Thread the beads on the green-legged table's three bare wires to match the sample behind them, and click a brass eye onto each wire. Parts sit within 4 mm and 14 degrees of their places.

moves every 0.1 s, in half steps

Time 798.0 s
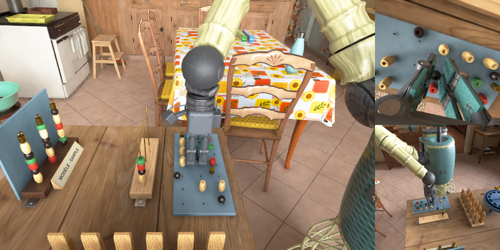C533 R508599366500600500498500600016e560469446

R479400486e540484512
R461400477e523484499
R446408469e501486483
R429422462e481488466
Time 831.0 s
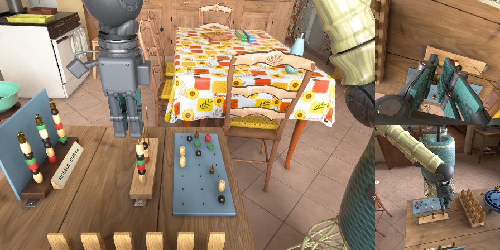C533 R472568347500600500498500600012e551464425

hold
hold
R500504500
R499508498
R499512498
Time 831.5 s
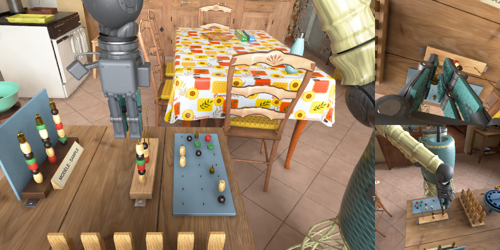C533 R472569347500600500498500600012e550465425

R500510500
R500510500
R500508500
R500508500
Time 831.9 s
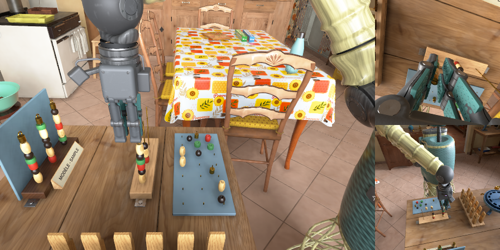C533 R472571347500600500498500600012e549465425

R500506500
R500504500
hold
hold
hold
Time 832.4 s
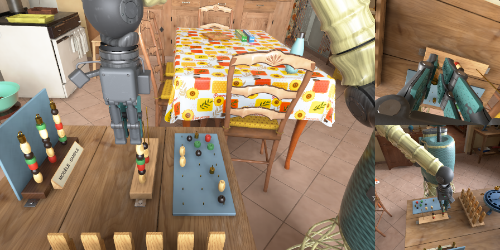C533 R472572347500600500498500600012e549465425

R500500500500500500510
hold
hold
hold
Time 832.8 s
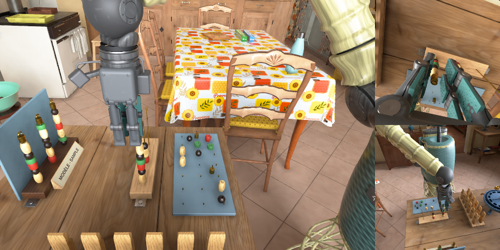C533 R472572348500600500498500600022e549465425

R501486497
R501464497e513494506
R502460499
R504476501
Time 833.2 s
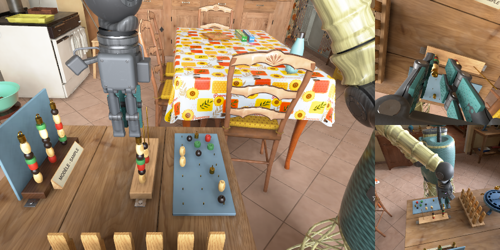C533 R472566348500600500498500600022e551464426

R506494498
hold
R502500499
R500500500500500500478
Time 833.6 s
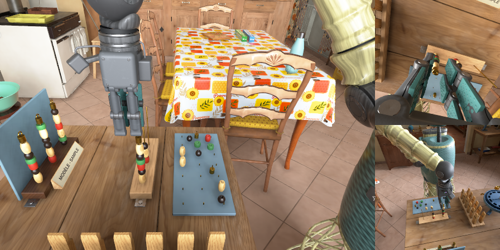C533 R473566347500600500498500600021e552464426

hold
hold
hold
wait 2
R500502500
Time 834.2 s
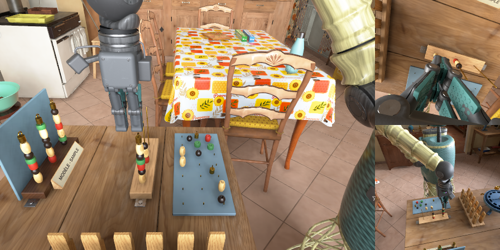C533 R472566347500600500498500600000e552464426

R502506499
R502510499
R500512500
R500512500
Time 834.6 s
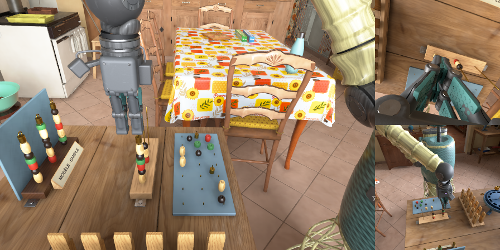C533 R472567347500600500498500600000e551464426

R500512500
R500518500
R500522500
R500526500
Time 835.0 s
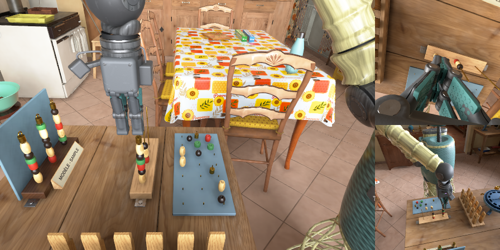C533 R473568347500600500498500600000e551464425

R498530501
R500534500
R500538500
R497502499
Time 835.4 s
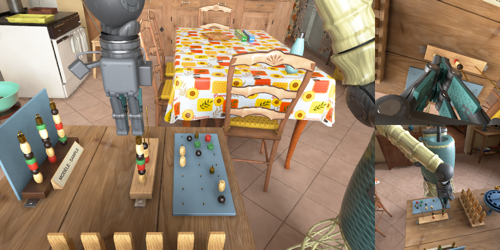C533 R473568347501600500497500600000e550464425

hold
hold
hold
hold
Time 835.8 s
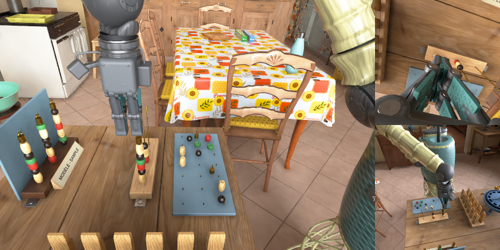C533 R472568347500600500498500600000e551464424

R501502502
R503486501
R503458501
R501450502e517490507
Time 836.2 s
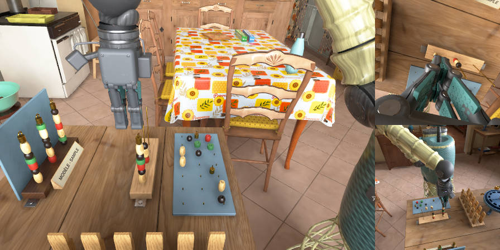C533 R472562347500600500498500600000e553463425

R502470499e508496506
Re501500502
hold
R499498498
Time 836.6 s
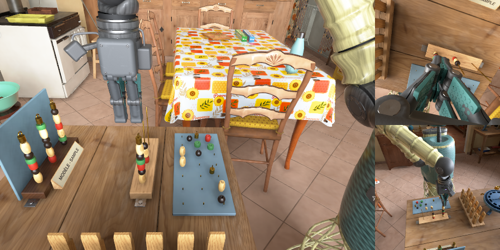C533 R473560347500600500498500600000e554462426

R505498509500500500528
R514502525
R527514546
R539530563e531508557
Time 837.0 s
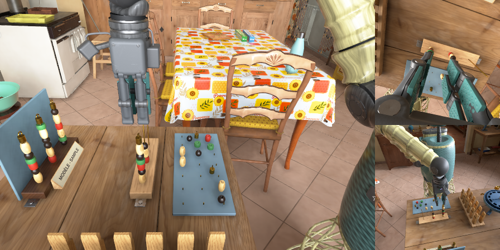C533 R477562354500600500498500600028e557462430

R543544574e532514565
R544554576e531516564
R542556573e530518560
R542556571e529520558
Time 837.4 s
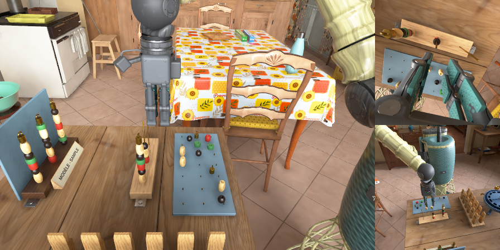C533 R486574370500600499498501600028e564465444

R542558571e528520554
R541560569e527520552
R540562567e527524550
R538562566e524526549
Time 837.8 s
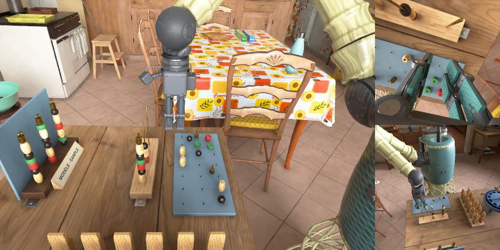C533 R495587385500600499498501600028e570470456

R533558557e519522540
R526550542e509518527
R516534524e502510514
R505514509e501502504
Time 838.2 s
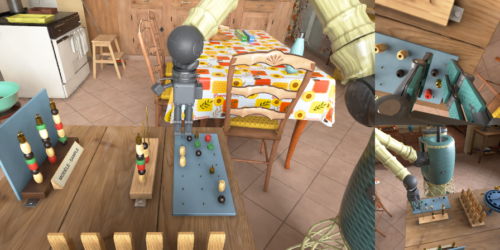C533 R499597393500600499498501600028e573475463

Re499500498
hold
hold
R499512498
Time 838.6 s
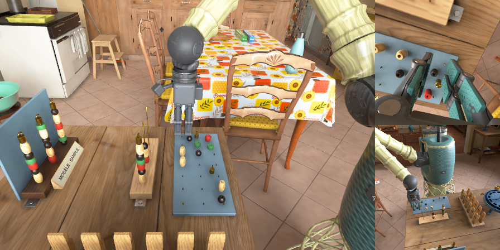C533 R499597393500600500498500600028e573475463

R499524498
R499530498
R502528499e485508499
R502522499e488508502
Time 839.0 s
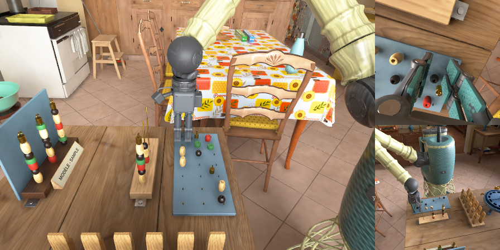C533 R499603393501600500498500600028e569476462

R500514500
hold
hold
R502498499501500502484
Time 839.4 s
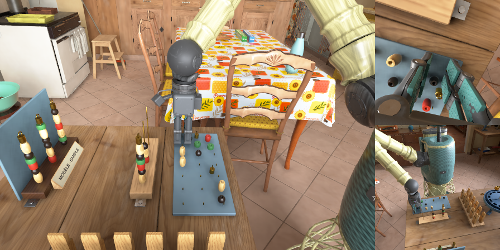C533 R499604393500600500498500600028e568476462

hold
hold
hold
hold
R499500498500500500493
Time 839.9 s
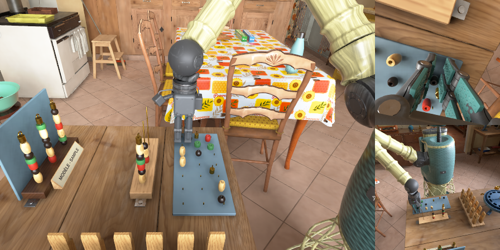C533 R499604393500600500498500600016e568476461

R499500498500500500504
hold
hold
hold
hold
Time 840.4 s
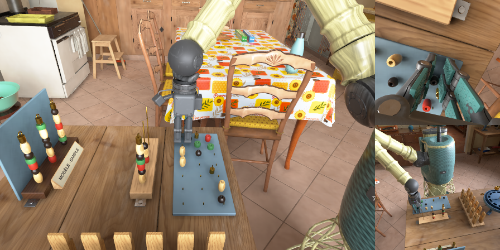C533 R499604393500600500498500600016e568476461

R500472500
R499440498e532488509
R492412488e535484505
R480400477e527478491
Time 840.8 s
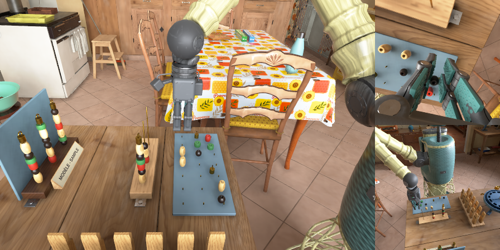C533 R498590391499600500498500600016e574474462

R463402464e507474475
R453410452e487474460
R441422441e468476447
R434432433e455478439
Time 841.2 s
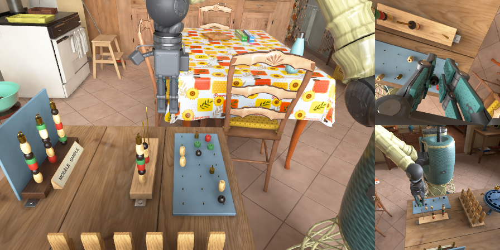C533 R487572381500600500498500600016e572468455

R428448427e444482432
R425462425e439488427
R433482435e442496437
R448496450e452502450
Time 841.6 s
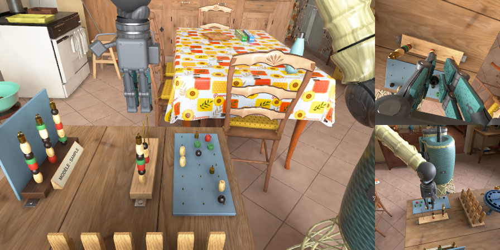C533 R473565367500600501498499600016e560465440

R472502471
hold
R500500500
hold
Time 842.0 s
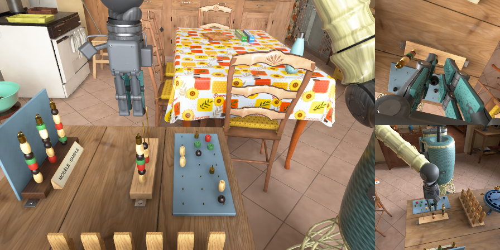C533 R470565365500600500498500600016e557465437

hold
hold
R502512499
R502526499
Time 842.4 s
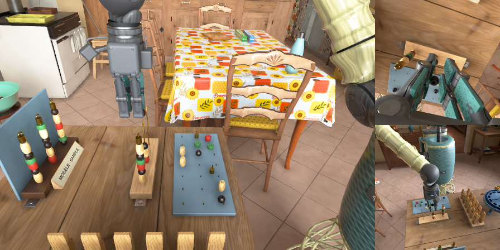C533 R471567365500600500498500600016e556466436

R500530500
R500524500
R502528499
R502538499e484512501
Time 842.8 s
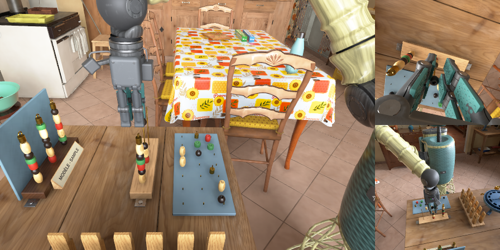C533 R471574365500600500498500600016e554467436

R499550498e477516501
R500558500
R502552499
R502536499500500500512
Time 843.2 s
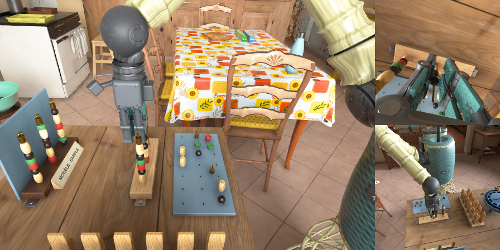C533 R471585365500600500498500600016e550470435

R500516500
hold
R499498498
hold
